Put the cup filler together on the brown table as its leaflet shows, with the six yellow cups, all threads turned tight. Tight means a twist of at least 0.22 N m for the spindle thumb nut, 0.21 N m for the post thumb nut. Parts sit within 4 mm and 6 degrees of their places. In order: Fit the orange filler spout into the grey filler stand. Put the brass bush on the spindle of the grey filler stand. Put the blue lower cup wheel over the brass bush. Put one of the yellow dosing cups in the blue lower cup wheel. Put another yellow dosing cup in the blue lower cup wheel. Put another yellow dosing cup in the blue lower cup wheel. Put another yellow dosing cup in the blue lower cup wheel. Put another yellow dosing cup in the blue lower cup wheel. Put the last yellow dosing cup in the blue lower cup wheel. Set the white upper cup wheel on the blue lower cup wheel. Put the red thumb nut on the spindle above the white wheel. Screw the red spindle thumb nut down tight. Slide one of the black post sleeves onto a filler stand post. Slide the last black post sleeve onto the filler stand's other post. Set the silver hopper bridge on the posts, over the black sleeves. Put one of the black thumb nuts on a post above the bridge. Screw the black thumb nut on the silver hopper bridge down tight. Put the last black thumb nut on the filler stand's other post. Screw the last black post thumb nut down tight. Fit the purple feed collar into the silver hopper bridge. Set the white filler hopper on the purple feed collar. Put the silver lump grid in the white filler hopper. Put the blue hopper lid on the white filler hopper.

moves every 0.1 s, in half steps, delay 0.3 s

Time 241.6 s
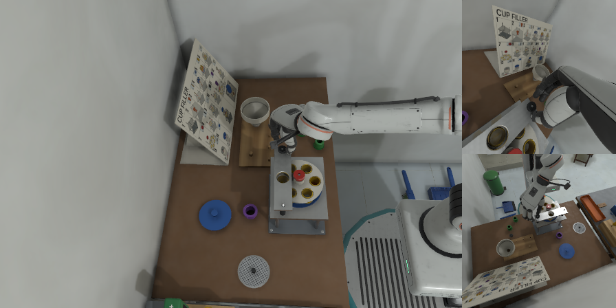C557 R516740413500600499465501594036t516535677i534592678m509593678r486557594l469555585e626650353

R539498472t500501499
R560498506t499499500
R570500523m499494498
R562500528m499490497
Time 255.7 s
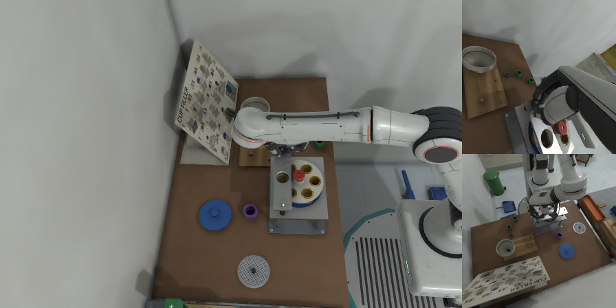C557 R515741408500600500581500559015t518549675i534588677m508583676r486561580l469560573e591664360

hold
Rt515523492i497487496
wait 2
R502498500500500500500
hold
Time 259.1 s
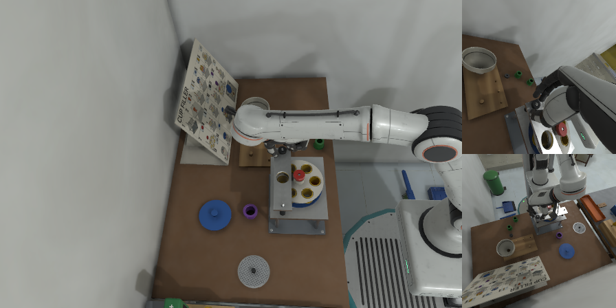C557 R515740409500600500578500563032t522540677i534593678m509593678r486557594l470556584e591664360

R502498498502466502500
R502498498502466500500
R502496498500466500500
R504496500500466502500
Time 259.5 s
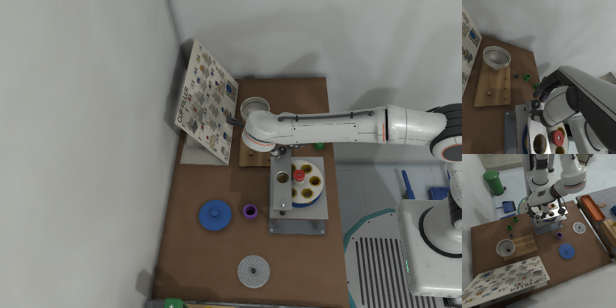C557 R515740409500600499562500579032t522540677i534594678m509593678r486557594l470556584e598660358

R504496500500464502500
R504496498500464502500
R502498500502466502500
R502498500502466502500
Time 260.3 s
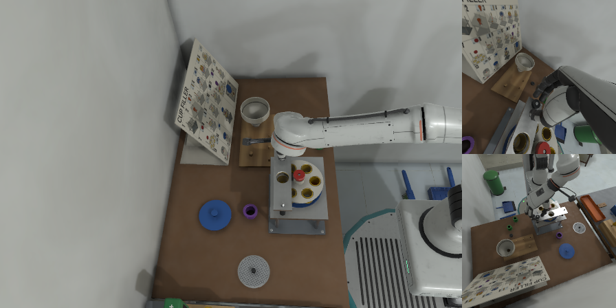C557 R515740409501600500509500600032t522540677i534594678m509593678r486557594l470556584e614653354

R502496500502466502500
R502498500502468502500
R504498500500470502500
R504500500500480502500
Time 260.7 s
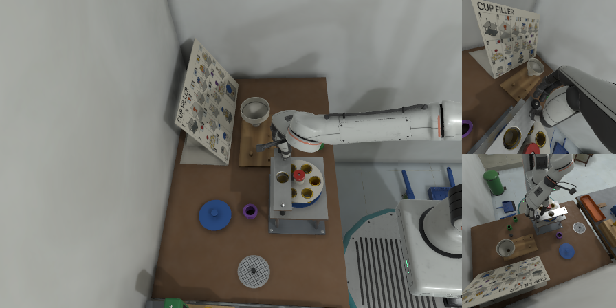C557 R515740409500600500486500599032t522540677i534594678m509593678r486557594l470556584e622651353

R502504500t499501500i500499500
R500506500t500505499i500497499m500498499r500500499l500500499
R500506500t500501500i500498500m500499500r500500501l500500501
Rl500500501
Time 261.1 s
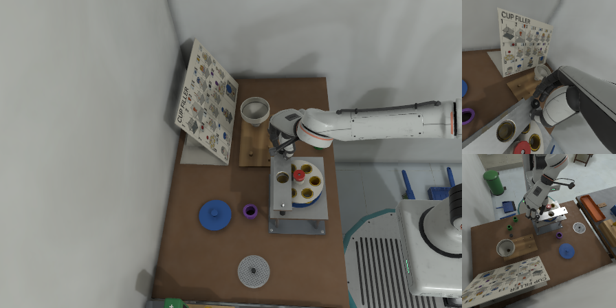C557 R516740409500600500465500594032t522540677i534594678m509593678r486557594l470556584e628650352

R502502500r500500501
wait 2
R502500500
R502498500t500502500i500497500m500498500
Rt500504500i500495500m500495500
Rt500505500i500494500
Rt500504500i500499500m500495500
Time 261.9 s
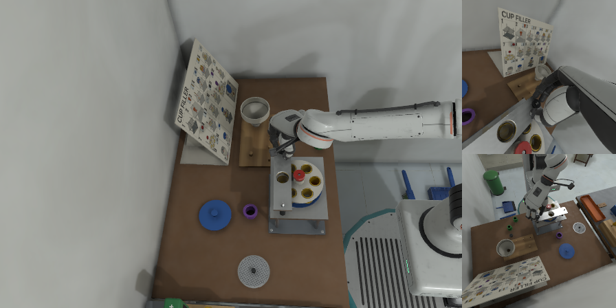C557 R515741409500600500465500594029t522542677i534591678m509592678r486557594l470556585e628650352

Rt500499500m500495500
Rt500505499i499495499m500498499r500500499l500500499
Rt501515496i498490497m500495497r500500496l501500496
Rt501520494i498488497m500493496
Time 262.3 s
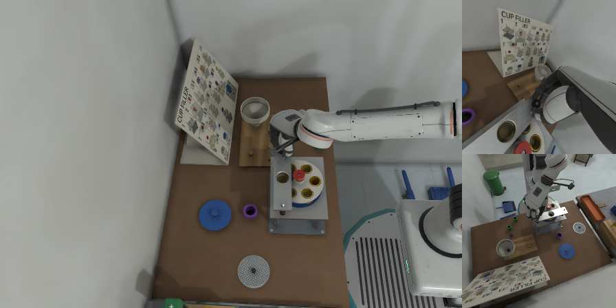C557 R515741409500600500465500594022t522545677i534588679m509588678r486557594l470556585e628650352

R502498500500502500500t501518494r500500496l501501496
R502498500500512500500t501518495m500492497r500500496l501501496
R502498500500524500500r500500496
R502500500500530498500t502519494i498488496m499491497r500501496l500501497
R502500500500530498500t503522493i498487496m499490496r500501496l500501497
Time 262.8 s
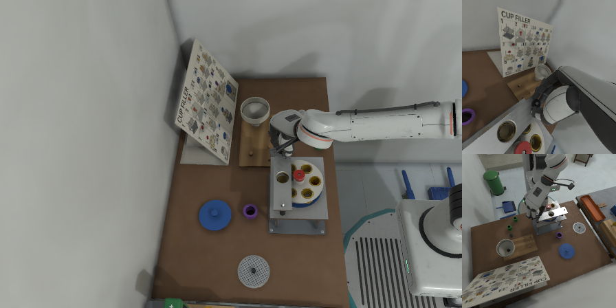C557 R515741409500600500466500594018t522547676i534587679m509586677r486557590l470556581e628650352

R502500500498530498500t504524491i497486495m499489495r499501496l500501497
R502500500498530500500t506525491m500488495r499501496l500501497
R502500500500530498500l500501497
R504500500500530498500t508525492r500502498
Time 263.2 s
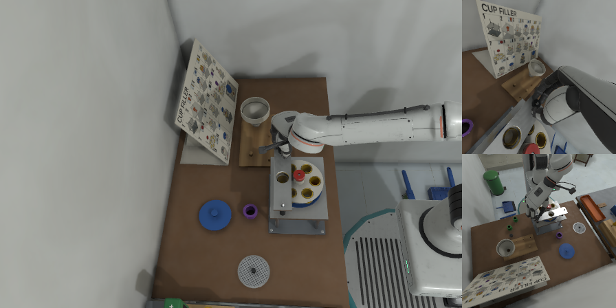C557 R515741409499600501485499599017t519547676i534586678m509586678r486558585l470558577e622651353

R504500500498530498500
R504500500498530500500t510525492r500502499l500501499
R502500500500530500500
R502500500500532498500t513525492r499502499
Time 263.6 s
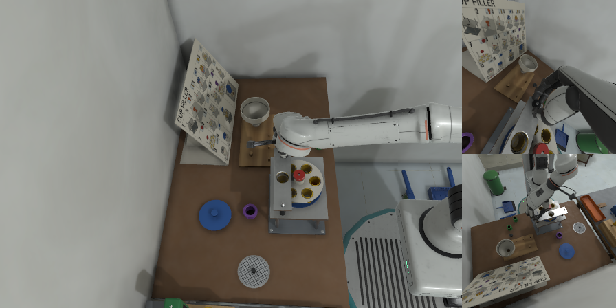C557 R515741409500600501508499600017t517548676i534585678m509587678r486559581l469559573e616652354

R502500500498532498500
R502500500498528498500
R504500500500518500500t515525492
R502500498500508500500
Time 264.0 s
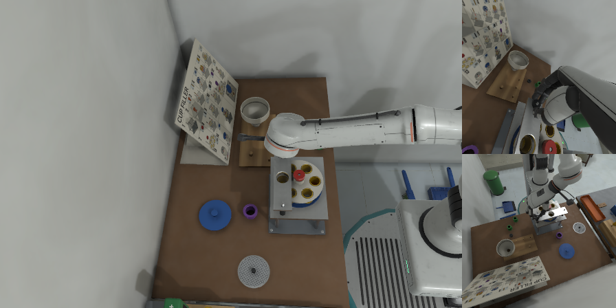C557 R515741409499600501530500595016t515548676i534585678m509586678r486561580l469560572e609654355

Rt517525492m499488495
Ri497485495m499489495
hold
R500500502t517525491
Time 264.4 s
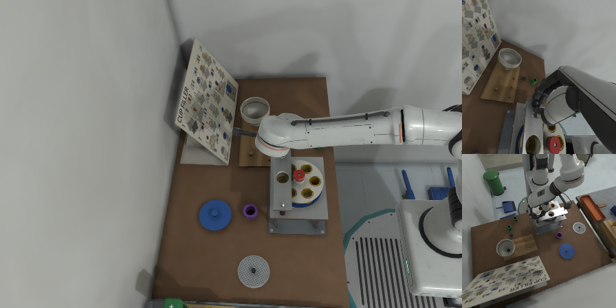C557 R515741409500600501543500590016t515548676i534586678m509585677r485561579l469560572e605656356

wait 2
R498500502500512500500
R498500502500522500500t517525491i496483494m499491496
R498500502500528500500
R498500504500528500500
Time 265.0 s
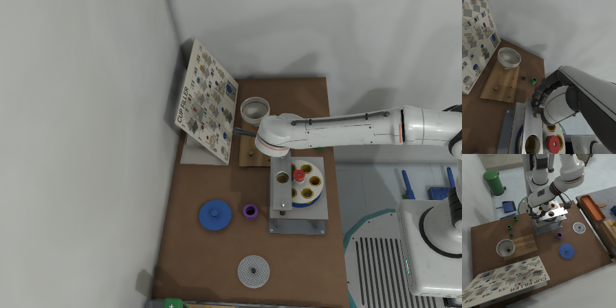C557 R516741409500600500543500590015t517548676i535586678m509584677r485561579l469560572e605656356

R498500504500528500500
R498500504498528500500
R500500504498526500500
R502500504500526500500
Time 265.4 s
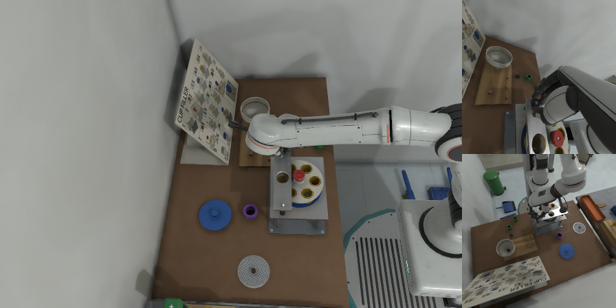C557 R515741408500600500561500580016t523548676i535587678m508583676r485561579l469560572e600659357

R502500500500518500500t502524492
hold
Rt500524492
hold
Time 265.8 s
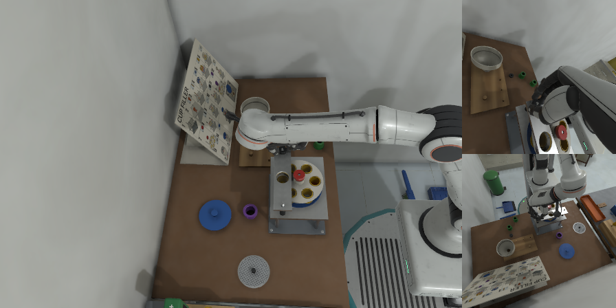C557 R515741409499600500573500568014t531548676i535585678m508584676r485561579l469560572e594662359

Rt499524492i496486495
hold
Rt498524492
hold
R502498500500500500500t497524492i497486495
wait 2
Rt497524491
hold
Rt496524491
hold
Rt495524492m501491497
Rt495522492i497487496
Rt497511497i499494498m500496498
Rt501500500i500501500m499500500r501500500l499500500
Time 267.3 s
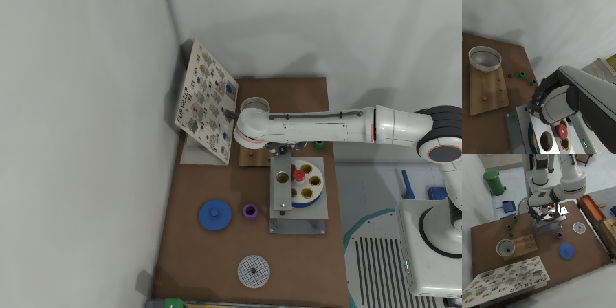C557 R515741409500600500575500566015t527548676i534584678m508585677r485561579l469560572e593663359

Rt500499500m500501500
Rt500499500i500502500m500501500
Rt499499500i500502500m500502500
Rt499497500i500503500m500503500r499500500l501500500
Rt496494500i499507500m501507500r499498506l502498504
Rt494493500i499505500r499498505l502496507
Rt493494500m501503501r500497509l501498504
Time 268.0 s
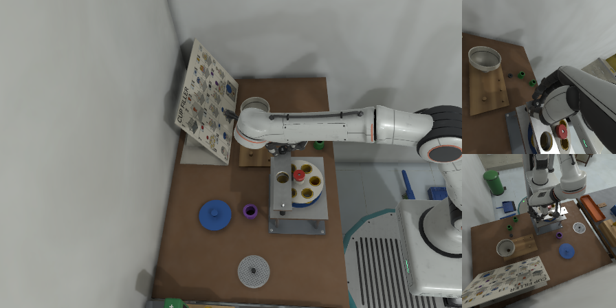C557 R515741409500600500575500566021t528545677i535588678m507588677r486561579l467560572e593663359

Rt494496500r500500505l502497505
Rr500501505l501498504
Rt498499500r500500503l501498504
Rt501501500l500500502
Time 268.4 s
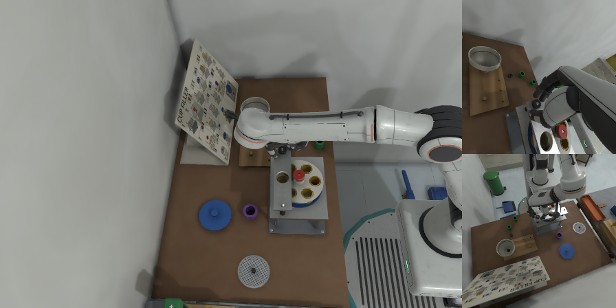C557 R515741409500600500575500566033t522539677i534593678m508594677r486559586l469556578e593663359

Rt502502500r500499502l500501502
Rr500499502
Rt502502500m501500500l500501502
Rt501502500r500499501
Rt501502500
Rl501500500
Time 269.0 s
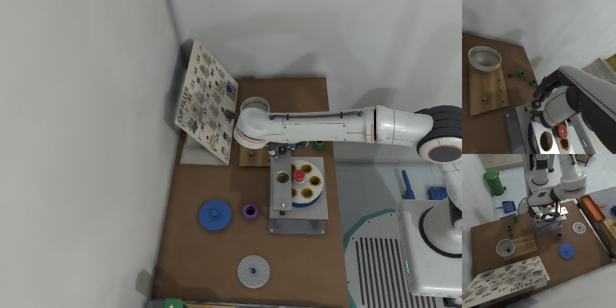C557 R515741409500600500575500566033t520538677i534593678m509593678r486558593l469555584e593663359

R502496500
R504494500
R504492498500490500500m499500500
R504494498500476500500t500499500
R502496498500468500500
R502498500500466500500
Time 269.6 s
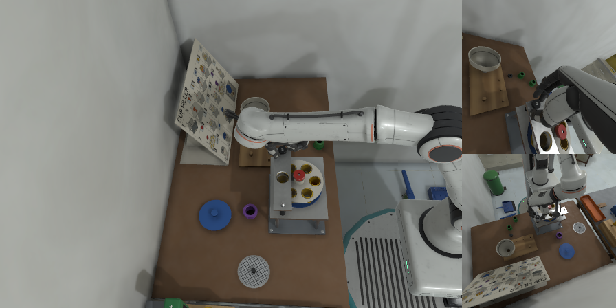C557 R515740409500600500574500567031t521541677i534593678m510593678r486557594l470555584e593663359

R502498500500464500500
R502498498500464502500
R502496498502466502500
R504496500502466502500
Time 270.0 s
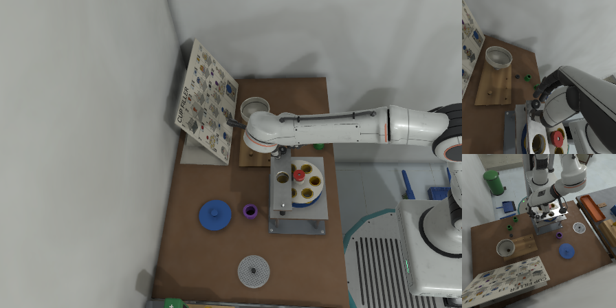C557 R515740409501600500556500583032t521540677i534593678m509593678r486557594l470555584e599659357

R504496500500466502500
R502498500500466502500
R502496500502466502500
R504496500502466502500
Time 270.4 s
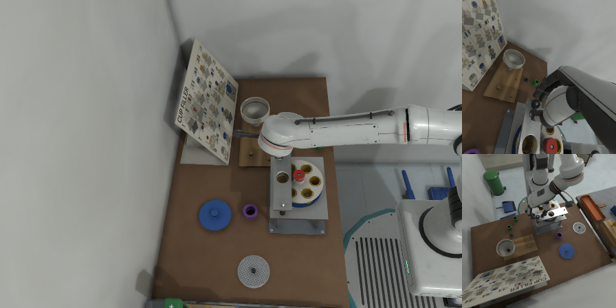C557 R515740409500600500532500595032t521540677i534593678m509593678r486557594l470555584e607655355

R504496500500466502500
R502498500500466500500
R502498500500466502500
R502498500500466502500
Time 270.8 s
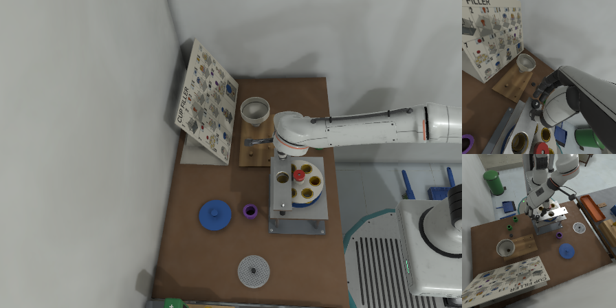C557 R515740409500600500506500600032t521540677i534593678m509593678r486557594l470555584e615652354

R504496500502466502500
R504496500502466502500
R502498500500474502500
R502502500i500499500
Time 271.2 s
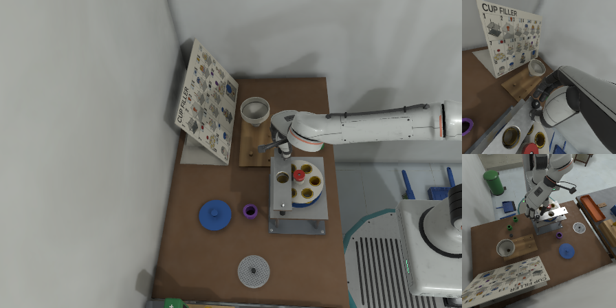C557 R515740409501600500479500598032t521540677i534593678m509593678r486557594l470555584e623651353

R502506500t500503500i500498500m500499500
R502506500t500506499i500496499m500497499r500501497l500500498
R502504500t500502500i500498500m500499500r500501500l501500500
Rt500499500i500501500r500500501l500500501
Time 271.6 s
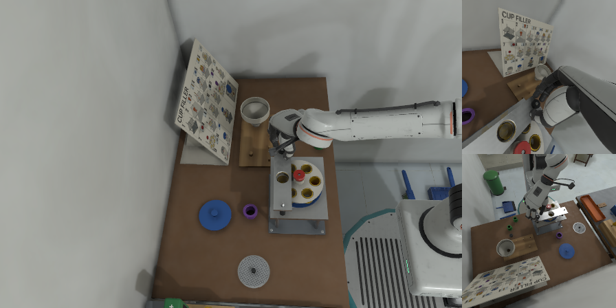C557 R515740409500600500465500594032t521540677i534593678m509593678r486557594l470555584e628650352

R500502500500500500500
Rt500497501
hold
R502502500t500497501
hold
R502500500t500496501
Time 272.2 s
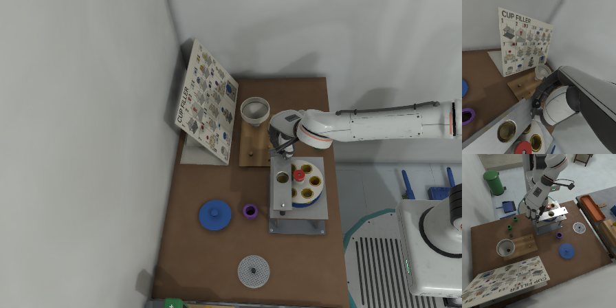C557 R515741409500600500465500594028t521543676i534592678m509592678r486557594l469555585e627650352

R502498500t500498501
Rt500504500i500495500m500495500
Rt500507500
Rt500507499i500495500m500495500
Rt500501500i500499500m500495500
Rt501507498i499496499m500497499r500500499l501500499
Rt502517494i499492497m500493496r500500496l501501496
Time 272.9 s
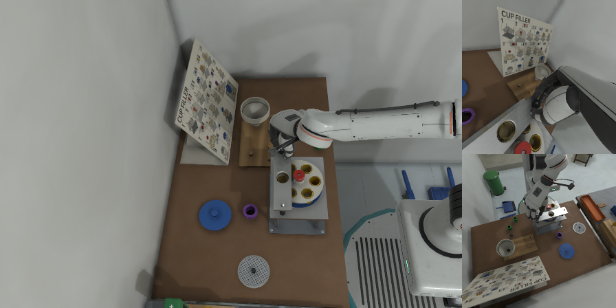C557 R516741409500600500465500594022t521545677i534589678m509588678r486557594l469555585e628650352

Rt502520494i499491497m500492496
Rr500500496l501501496
R500496500500508500500i498491498r500500496l501501496
R500498500500520500500r500500496
R500498500500528500500t502519494i498490497m499491496r500501496l500501497
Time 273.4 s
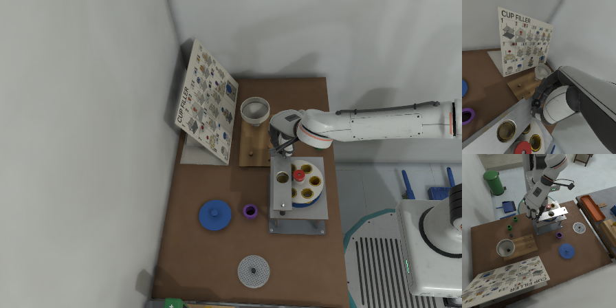C557 R516741409500600500465500594018t521547676i534587678m509586677r486557591l470556581e628650352

R500498500500530500500t504522493i498489496m499490496r500501496l500501497
R500500500500530500500t505523492m500489495r500501496l500501497
R502500500500530498500t506525492i497488496r499501496l500501497
R502498500498530498500t507525492m500488495l500501497
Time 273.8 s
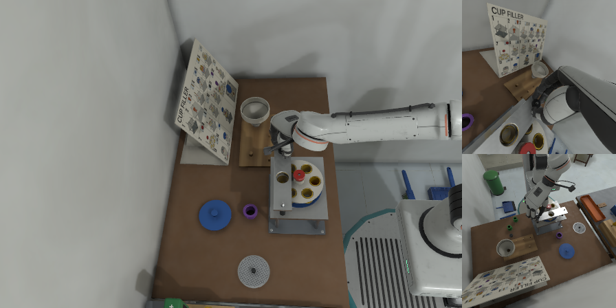C557 R515741409500600500477500597018t519547676i534587678m509587678r486557586l470557577e625650353

R502500500498530498500t508525492r499502498
R502500500500530498500
R502500500500530498500
R502500500500532500500t510525491r500502499
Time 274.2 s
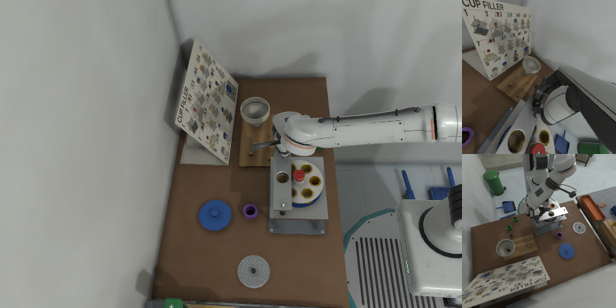C557 R515741409499600500497500600017t518548676i534586678m509587678r486559581l469559574e618652353

R504500500498532500500
R504500500498530498500
R502500500500530498500t512525492m499487494
R502500500500524500500
